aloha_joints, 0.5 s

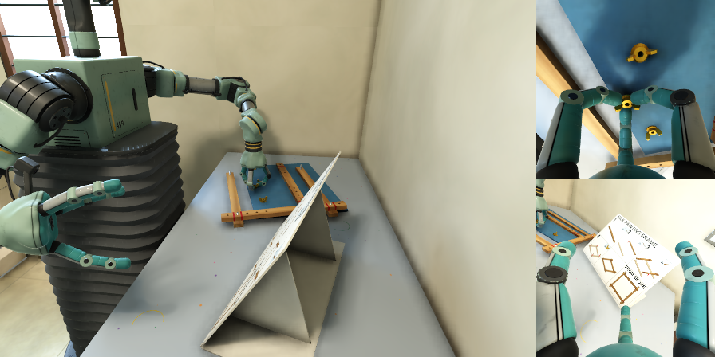R joints -36 27 64 132 -82 71 -156, 294 -396 243, 86 50 -7, 50 -86 -4, 142, tips 0 -82 147, 71 41 147, -71 41 147. L joints 81 43 -104 113 -130 89 73, 431 196 17, 0 0 -100, 90 43 0, 15, tips 0 17 132, 12 -7 131, -14 -8 133. Torso joints 382. Base. Camera 583 -795 500, -9 91 -41, 99 11 1
[1.417, 0.747, -1.811, 1.977, -2.277, 1.546, 1.271, 0.10, 0.000, 0.017, 0.132, 0.012, -0.007, 0.131, -0.014, -0.008, 0.133, -0.620, 0.477, 1.117, 2.301, -1.439, 1.238, -2.714, 1.00, 0.000, -0.082, 0.147, 0.071, 0.041, 0.147, -0.071, 0.041, 0.147, 0.382, 0.000, 0.000, 0.000]

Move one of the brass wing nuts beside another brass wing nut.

[1.397, 0.744, -1.815, 1.964, -2.289, 1.532, 1.274, 0.00, 0.000, 0.015, 0.131, 0.010, -0.006, 0.130, -0.011, -0.006, 0.131, -0.620, 0.477, 1.117, 2.301, -1.439, 1.238, -2.714, 1.00, 0.000, -0.082, 0.147, 0.071, 0.041, 0.147, -0.071, 0.041, 0.147, 0.382, 0.000, 0.000, 0.000]
